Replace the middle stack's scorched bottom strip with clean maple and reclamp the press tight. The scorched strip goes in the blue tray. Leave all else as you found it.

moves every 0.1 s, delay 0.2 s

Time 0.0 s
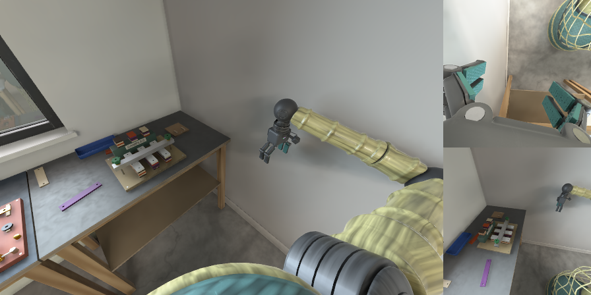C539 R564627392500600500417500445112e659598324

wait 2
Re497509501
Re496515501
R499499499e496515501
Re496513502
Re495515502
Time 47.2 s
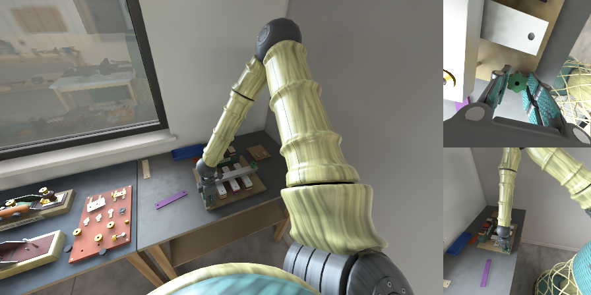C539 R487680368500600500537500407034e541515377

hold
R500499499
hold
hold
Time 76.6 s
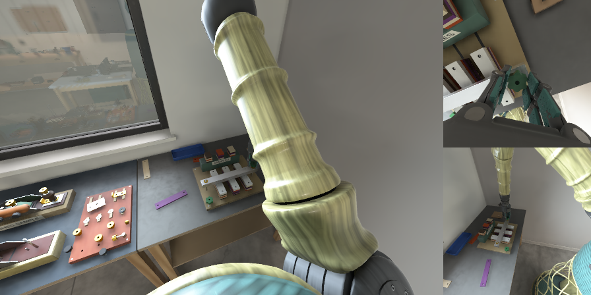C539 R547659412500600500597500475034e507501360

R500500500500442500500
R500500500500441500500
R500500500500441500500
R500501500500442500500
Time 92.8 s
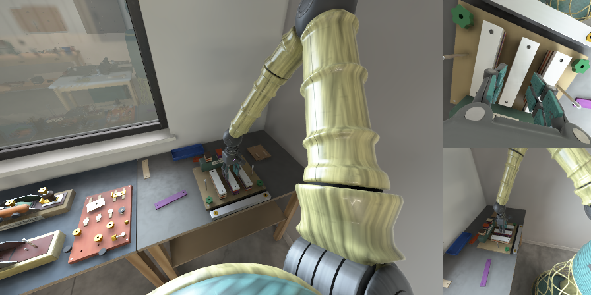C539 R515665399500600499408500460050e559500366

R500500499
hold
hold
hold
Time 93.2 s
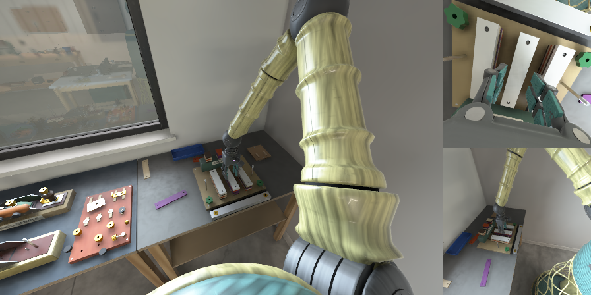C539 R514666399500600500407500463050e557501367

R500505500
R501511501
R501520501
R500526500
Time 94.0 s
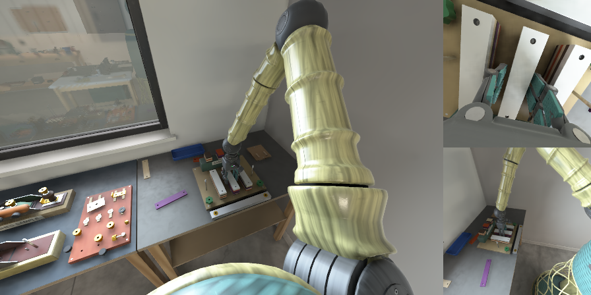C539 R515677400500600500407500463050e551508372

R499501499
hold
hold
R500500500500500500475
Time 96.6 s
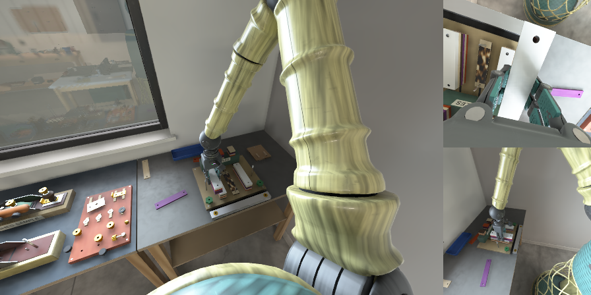C539 R490653378500600500407500463035e535486355

R468529473e440517495
R474538479e440525499
R481543484e441531500
R489544490e449535502
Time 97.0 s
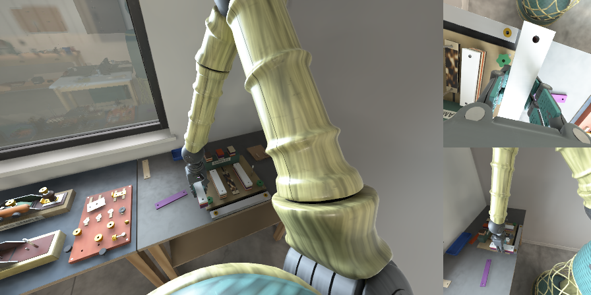C539 R474661366500600500407500463035e510490352

R495541496e458534503
R499532499e470528503
R500522500e479520501
R500512500e488512500
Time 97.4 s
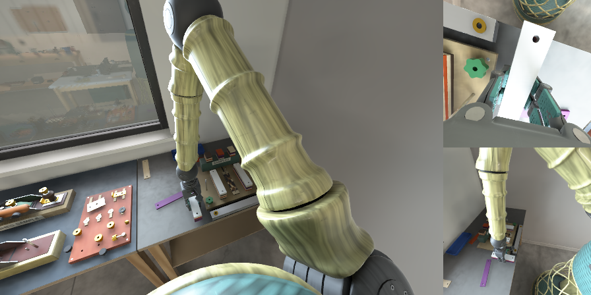C539 R469680361500600499407500463035e488504353

R500506499e494506500
Re498502499
hold
hold
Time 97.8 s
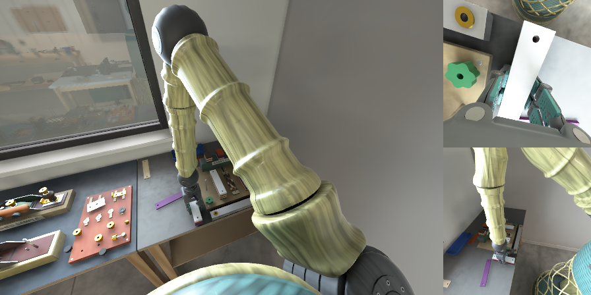C539 R469687361500600500407500463035e482510353

R500499500
R500500500500500500513
hold
hold
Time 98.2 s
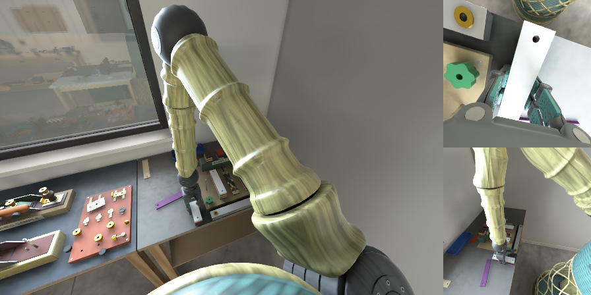C539 R468687361500600500407500463035e482510353

hold
R500498499
R500493499
R500486500
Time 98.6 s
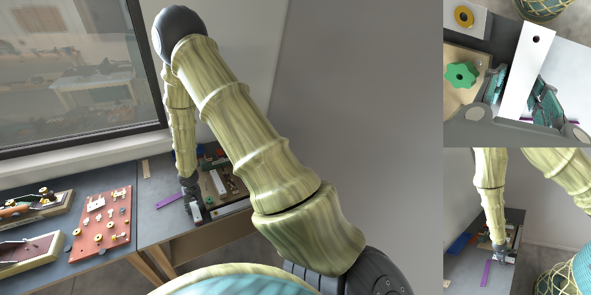C539 R469687361500600500407500463048e482510353

R500472500
R501460501e535466496
R505453504e548462497
R511452508e558465500
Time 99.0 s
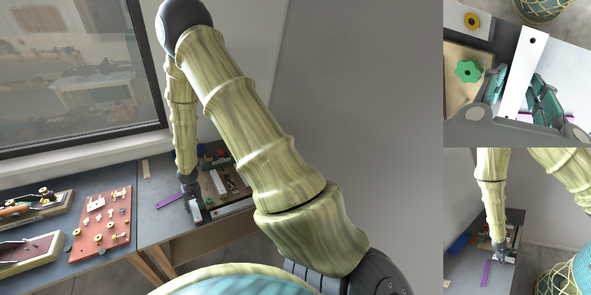C539 R469681360500600500407500463048e487504352

R521459518e564473505
R530469526e566482509
R537481531e563493513
R540490533e557499514
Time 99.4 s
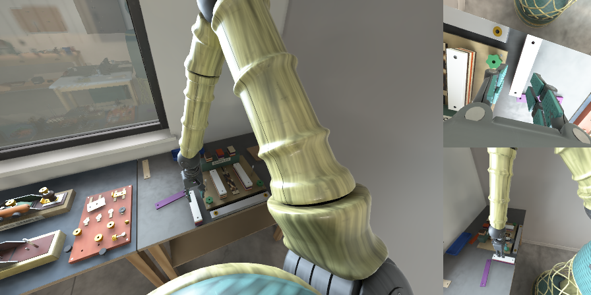C539 R473661365500600500407500463048e509489351

R540497534e551505514
R540502534e546509514
R541507534e542512514
R541511534e538515514
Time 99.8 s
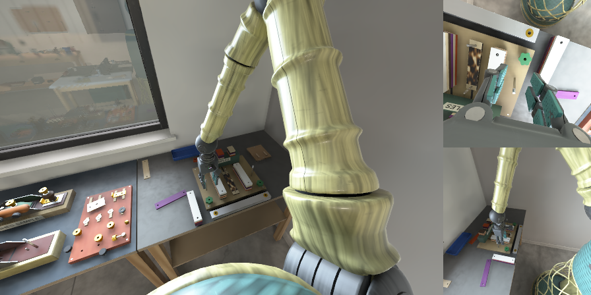C539 R492656381499600500407499463048e540489359

R539516533e533519514
R535520529e526521515
R525524521e512521515
R514526513e497520515
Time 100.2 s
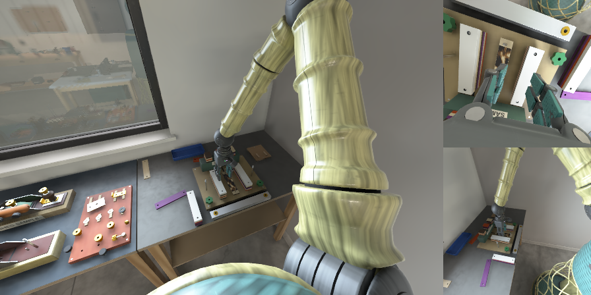C539 R509661395499600499407499463048e556498365

R505529505e484518514
R501531501e478520514
R500529499e479519513
R500524499e483516511
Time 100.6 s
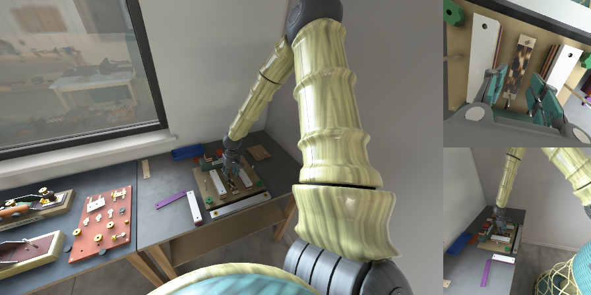C539 R515672400500600499407499463048e555504370

R499515499
R499507499
hold
hold
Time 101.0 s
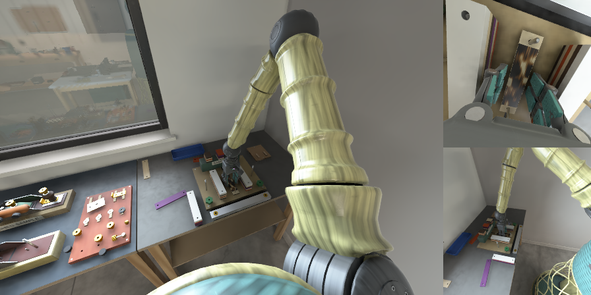C539 R515682400500600500407500463048e548512375

R500499500500500500477
hold
hold
hold
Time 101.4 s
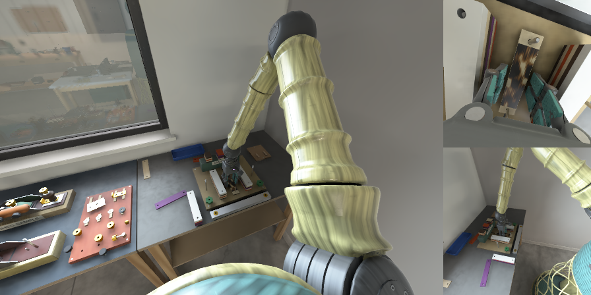C539 R515683400500600500407500463036e548512375

hold
hold
R500494499
R500486499
R500478499
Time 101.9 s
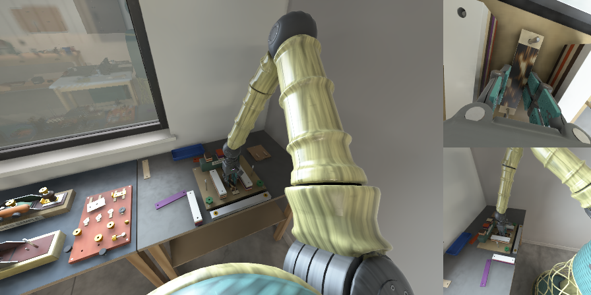C539 R515683400500600500407500463035e548512375

R500473499
R499471500
R499471501e520483487
R498469502500501500500e521483486
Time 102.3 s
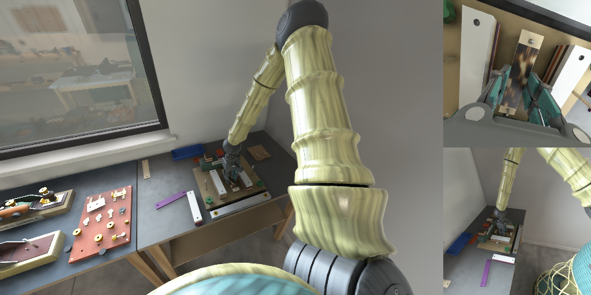C539 R515674400500600500407500463035e552506371

R494466504500503500500e518483485
R485465513500509500500e508486487
R475467523500516499500e496490492
R467474530500520499500e483496499
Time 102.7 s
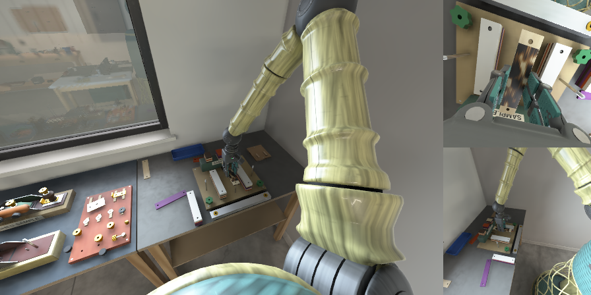C539 R514661401500600500406500465035e560498365

R463483534500523500500
R462490536500524501500
R462494537500524500500
R462498536501524500500
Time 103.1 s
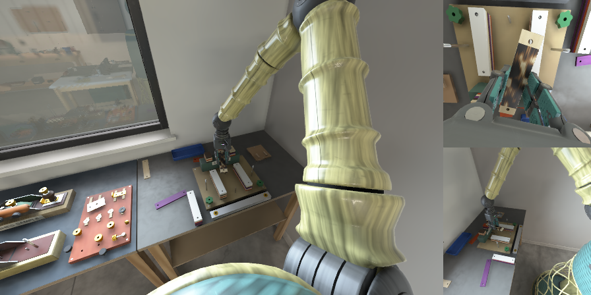C539 R501650412501600500400500492035e554496364

R460500536501524500500e462516510
R461502536501525500500e463520511
R462505537501525501500
R463508537501524501500
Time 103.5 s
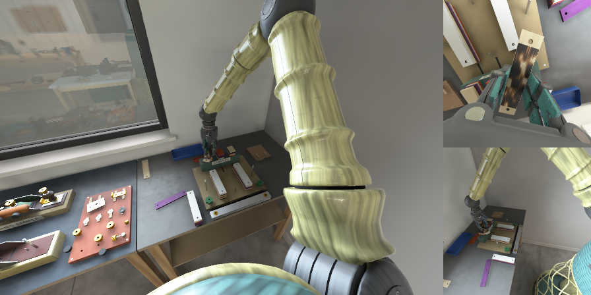C539 R485648428501600499404501528035e538501368

R462510536501524500500
R462512535501524500500
R463514535501524500500e462537509
R464517535502523500500e466542510
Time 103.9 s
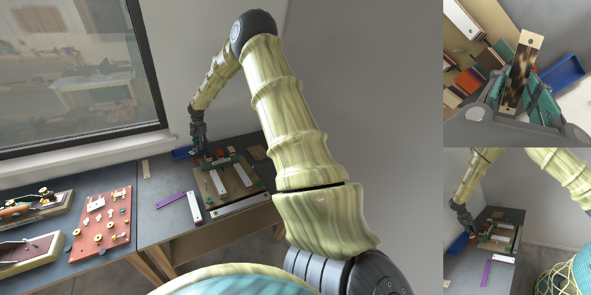C539 R468651444500600499421501561035e520513372

R466520534502522500500e466545508
R468525531501521500500
R472529527501518500500
R481528518502512500500
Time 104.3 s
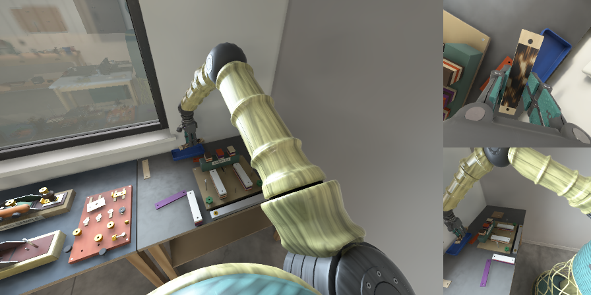C539 R452658458500600499446501584035e505531376

R491524510502507501500
R498515504
R501507501
hold
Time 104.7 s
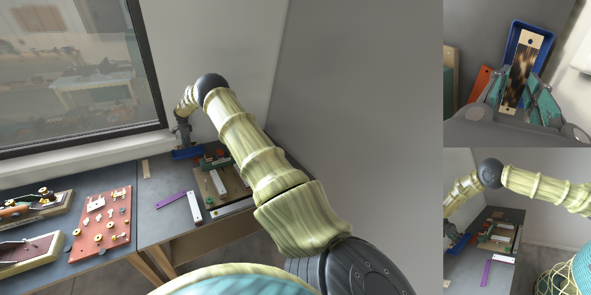C539 R443670467500600499464501593035e496549378

R501500500
hold
hold
R500499500
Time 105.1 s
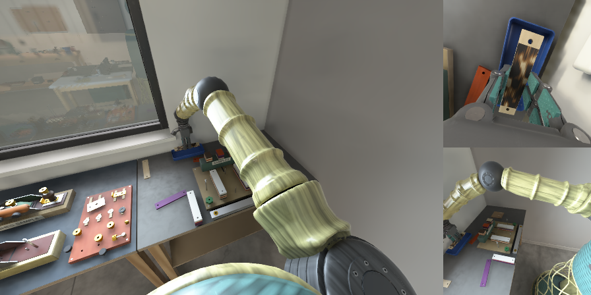C539 R443672467500600500464500593035e495551379

R500500500
R499504501
R499510503500499499500
R498521504
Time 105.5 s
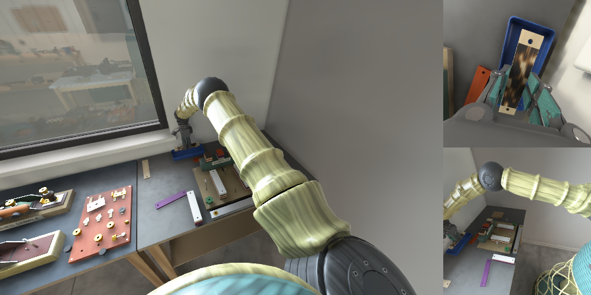C539 R444672467500600500464500593035e495551379

R498529503500499500500
R499527501
R500519500
R500511499
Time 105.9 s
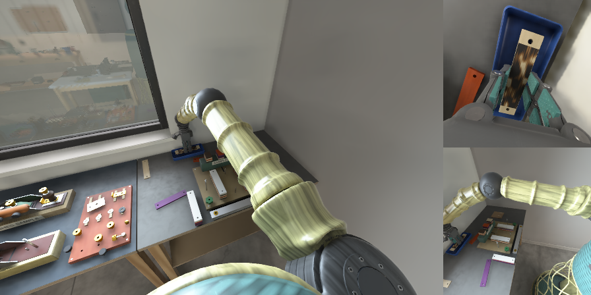C539 R443682469500600500463501593035e494560379

R499505500
hold
hold
R501501499
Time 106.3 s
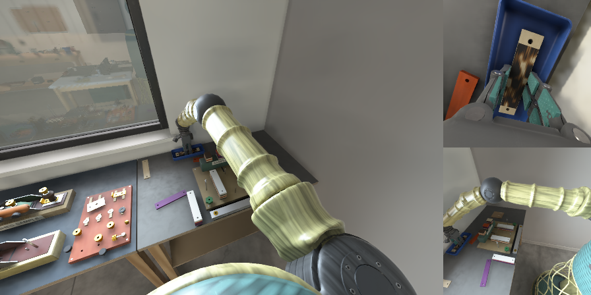C539 R443686469500600500463500593035e493565380

hold
R500501499500500499510
hold
hold
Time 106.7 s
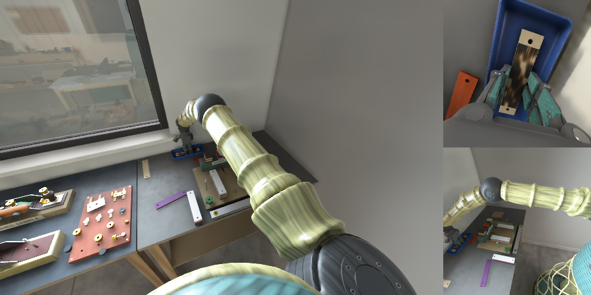C539 R443686469499600500463500593035e493565380

hold
R500498500
R500493500
R500487499500500500511
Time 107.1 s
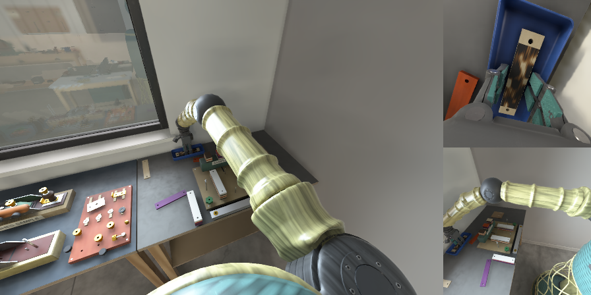C539 R443686469500600500463500593045e493565380

R500479499
R498473499500499500500
R490474494500493500500
R480478487500485500500
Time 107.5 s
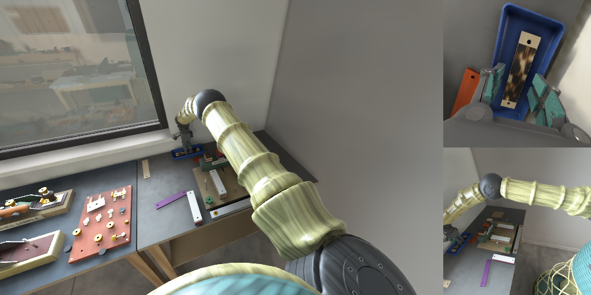C539 R443680469500600500463500593056e493561379

R469484479500477500500e492485494
R461487475500472500500e489489493
R459491472499469500500e485494492
R458493473500467500500e484496491
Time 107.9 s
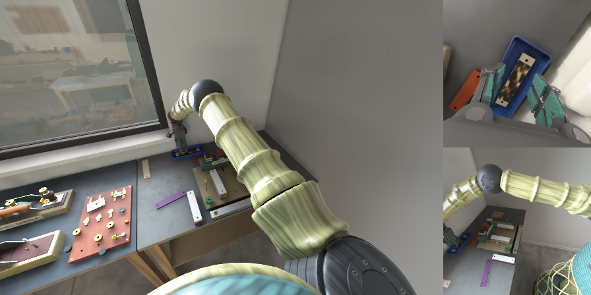C539 R433672462500600500440500580056e492552377

R457496472500467500500e483500491
R457497472500468500500e483502491
R457498472500468500500
R457500472500467500500
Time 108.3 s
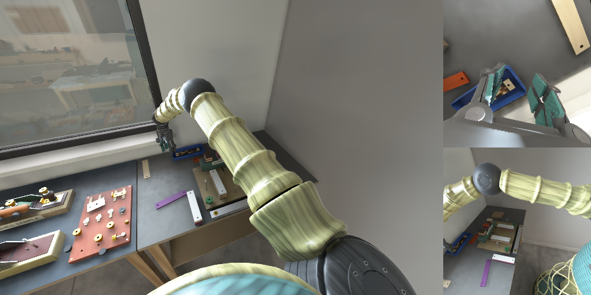C539 R413669449500600500407500537056e483550372

R457502471499467500500
R458504472499468500500
R460508474500470500500
R464510477500473500500
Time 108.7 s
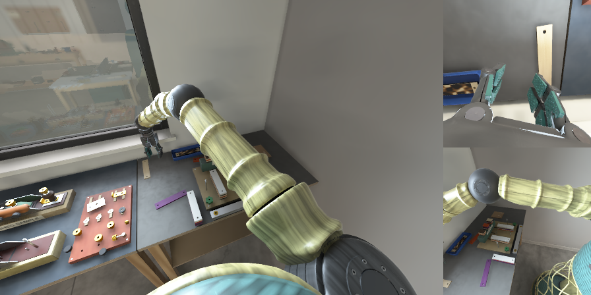C539 R397669439501600500400500495056e477553369

R474512482500480500500
R485512490500488501500
R494510495500494501500
R499506499
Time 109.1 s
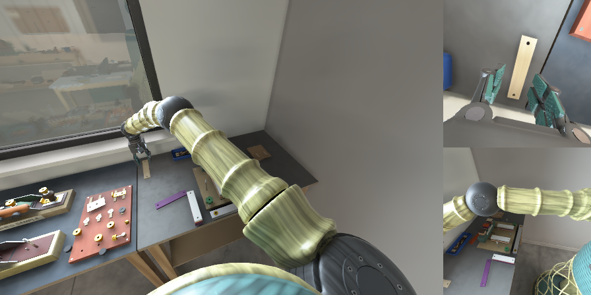C539 R384674430501600500408501461056e468561365

hold
hold
hold
hold
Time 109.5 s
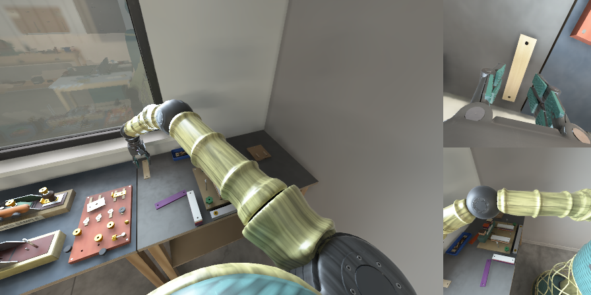C539 R382676429500600500409500458056e467563364

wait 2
R500504500
R500509500
R501517500
R501521500
R501520500
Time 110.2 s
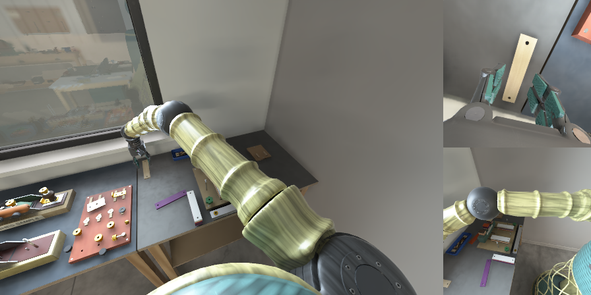C539 R382678429500600500409500458056e467565364

R500514500e500513501
R500508500e501508501
R500504500e500505501
Re502502501
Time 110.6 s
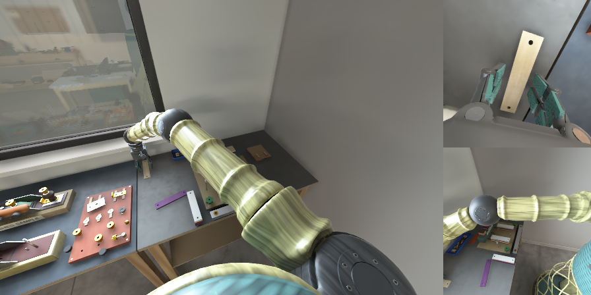C539 R383686429500600500409500458056e466571364

hold
hold
R500499500500501500469
hold
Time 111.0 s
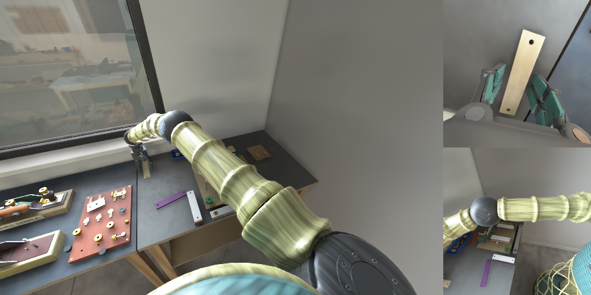C539 R383687430500600500409500458056e467572365

R500500499500500500500
hold
hold
hold
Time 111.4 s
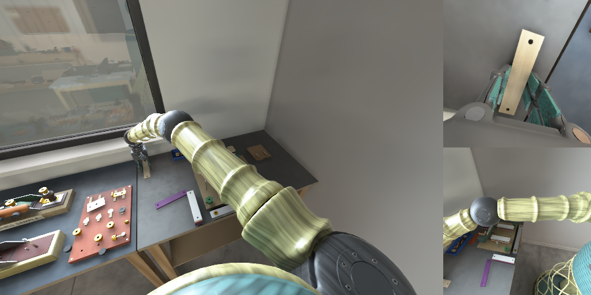C539 R383687430500600500409500459035e467572365

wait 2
R500494500
R500487500
R504475499
R511467497
R525464494
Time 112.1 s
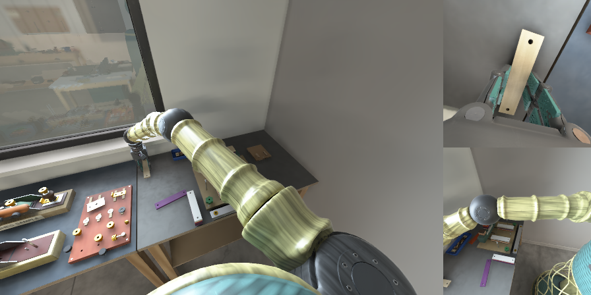C539 R383684429500600500409500459035e467570365

R538467491
R547471490499501500500
R550476488
R551480487
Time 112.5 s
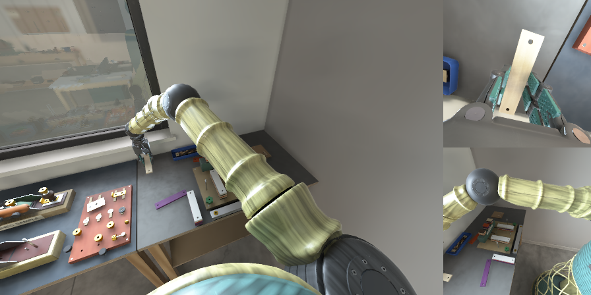C539 R393671427500600501409500459035e475549367

R551481488e537458503
R552483488499501499500e537462502
R553485488e537464500
R554487488e536467499
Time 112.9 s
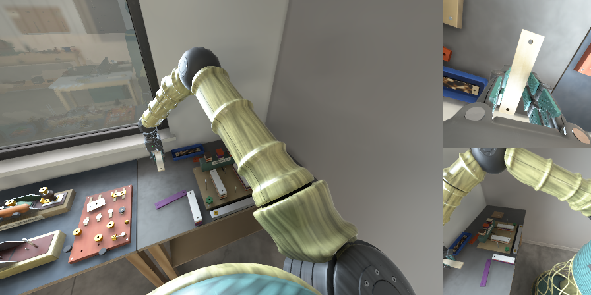C539 R414662422499600501409500459035e491528369

R553488487e536470498
R553489487500501499500e536472496
R553490487e536474495
R554491488e536476495
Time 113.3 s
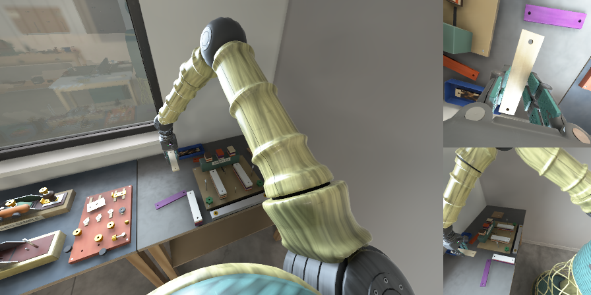C539 R437656417499600500408500460035e506513368

R554492488e535478495
R554494487499501499500
R554496487
R554498487
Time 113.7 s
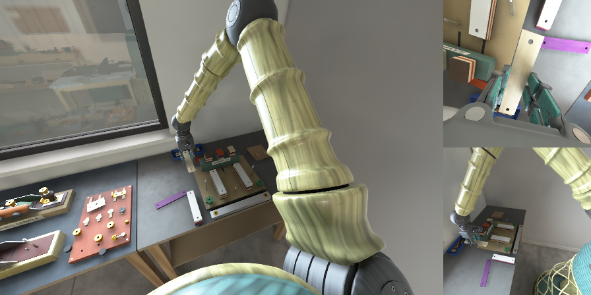C539 R459652412500600501408500461035e522502366

R554499488
R554501488500501500500
R554504488e534492495
R553509488e531496497
